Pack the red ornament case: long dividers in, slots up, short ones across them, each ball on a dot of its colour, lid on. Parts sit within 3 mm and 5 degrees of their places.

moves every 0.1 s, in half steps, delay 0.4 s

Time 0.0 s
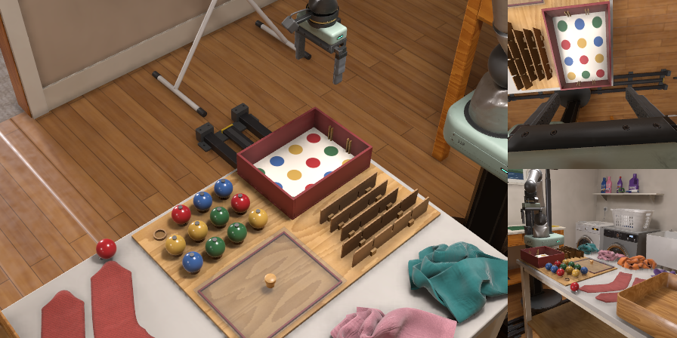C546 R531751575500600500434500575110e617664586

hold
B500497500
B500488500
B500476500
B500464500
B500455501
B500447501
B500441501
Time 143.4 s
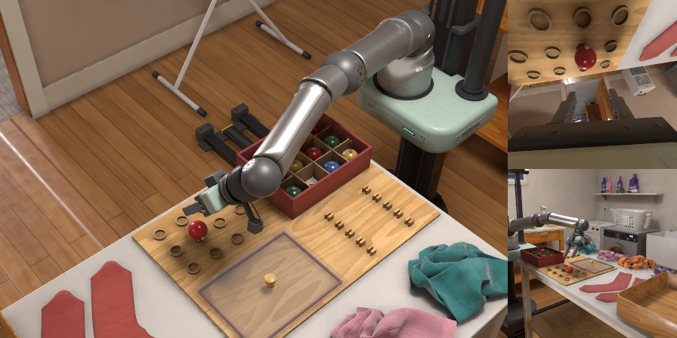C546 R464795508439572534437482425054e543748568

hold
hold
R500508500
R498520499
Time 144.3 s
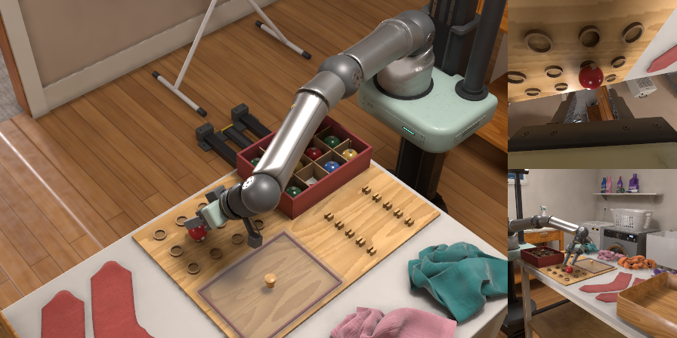C546 R464804508439572534437482425054e542753567

R500504500
hold
hold
R500500500500500500460
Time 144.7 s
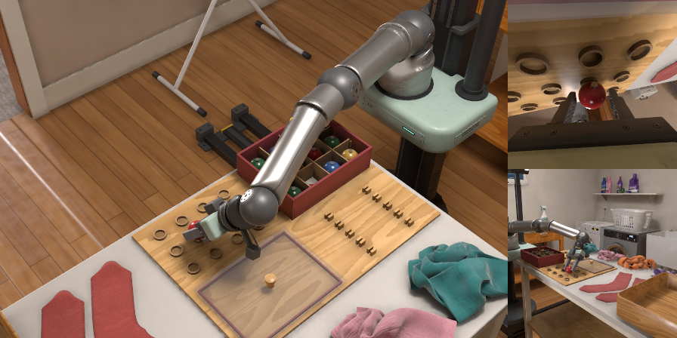C546 R463811507439572534437482425054e543758566

R500500500500500500460
R500500500500500500460
R500500500500500500490
R500498500500500500490
R500488500498500499490
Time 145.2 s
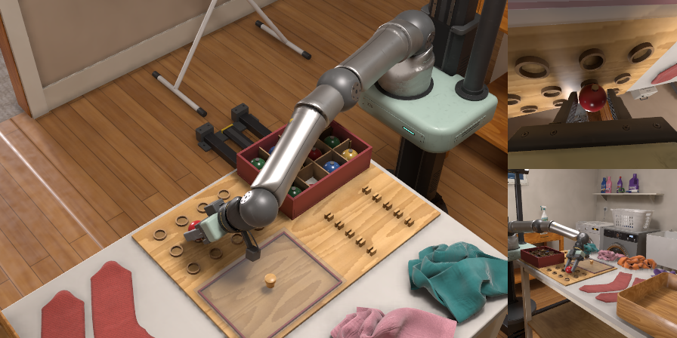C546 R463811507439572534437482425043e543758566

R502478501495500496500e489478513
R503480503486500491500
R504488506479500487500
R506492506472498482500
R509498505469498479500
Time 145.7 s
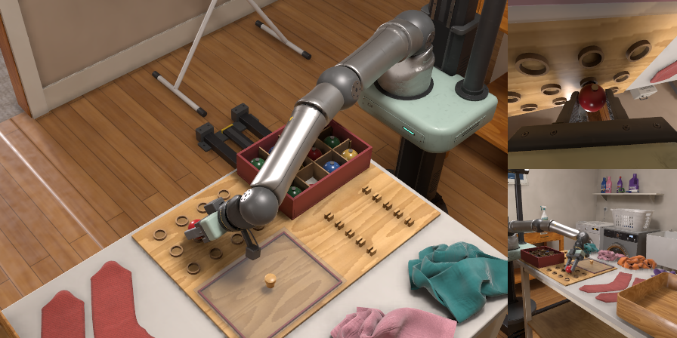C546 R463809507440573532437481425043e542755567

R511498506467498479500
R511500506468498477500
R511500506468500477500
R511502506468500477500
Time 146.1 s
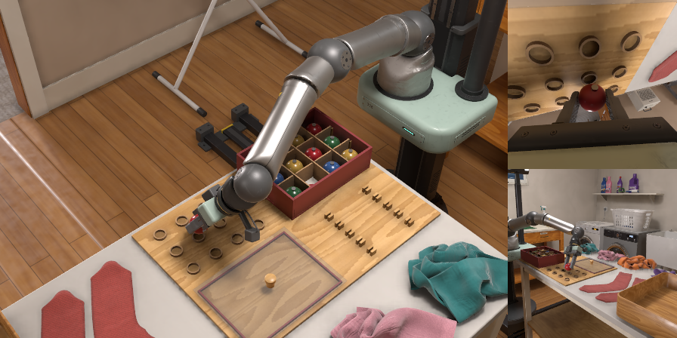C546 R464807508449585517435475429043e535740578

R511500506469498479500
R509500505469498479500
R509502505468498477500
R508502507468498477500e459502569
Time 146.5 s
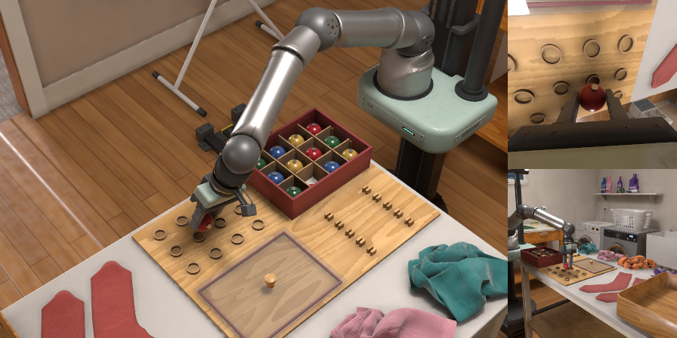C546 R467807509464593494430469435043e528731591

R510500508469500477500
R511500506470500476500
R511500506470498476500
R508500507469498477500
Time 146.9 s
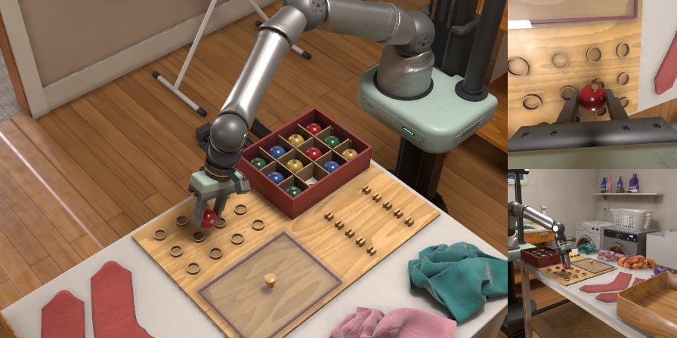C546 R469807511480593471426466442043e521728605

R511500506468498477500
R511500506468498477500
R510500508470498476500
R508500507470498476500
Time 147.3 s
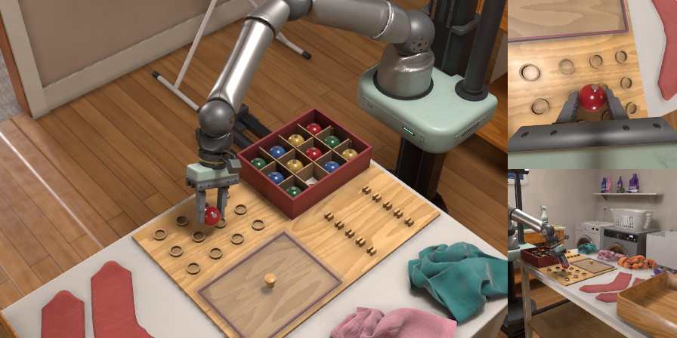C546 R471807512496586450420467450043e514732619

R508500507470498476500
R510502509469498477500
R508506509471498478500
R506510506476498482500
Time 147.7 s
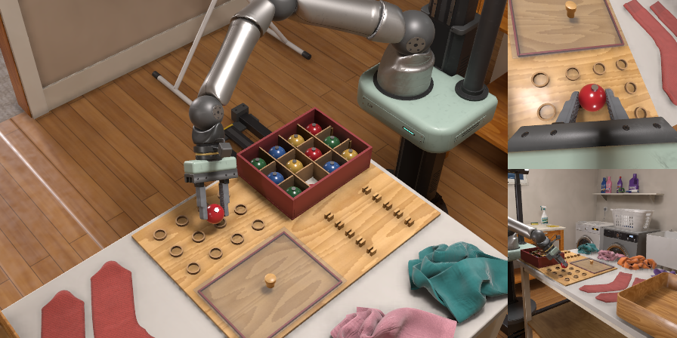C546 R474807513511572431415471456043e506744633

R505518504485498489500
R504524501492498493500
R500518500
hold
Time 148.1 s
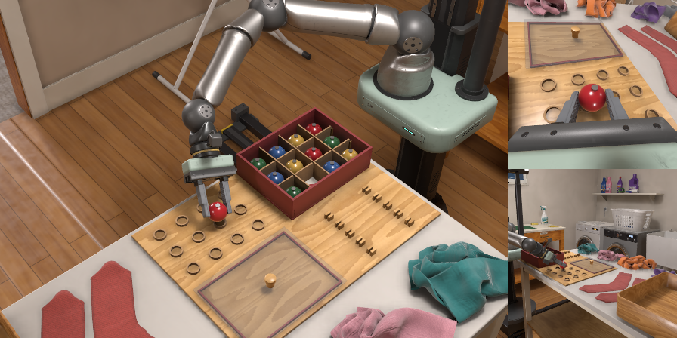C546 R475808515522554419411476460043e502760643

hold
R500504500502500501511
hold
hold
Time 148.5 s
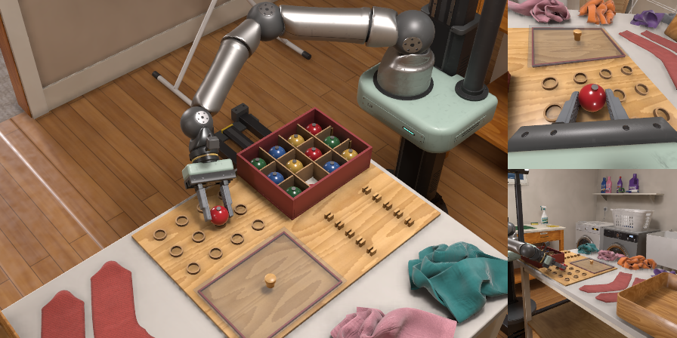C546 R476811515525549417411477460043e502765644

hold
R501492503
R505476504
R508454502504502499500
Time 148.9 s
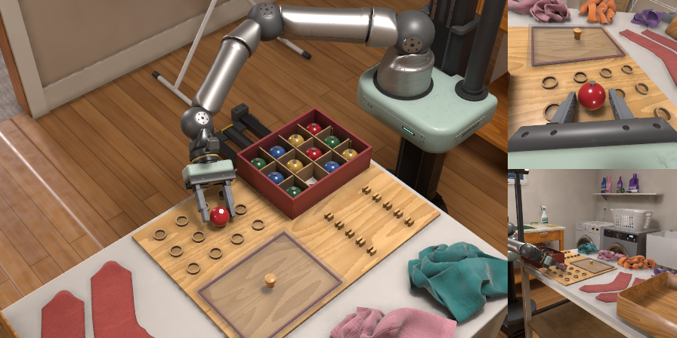C546 R476811515524550417411478460054e502765643

R508430502511504497500
R508420502519508494500e517414487
R502422501526512490500
R499432497533514490500
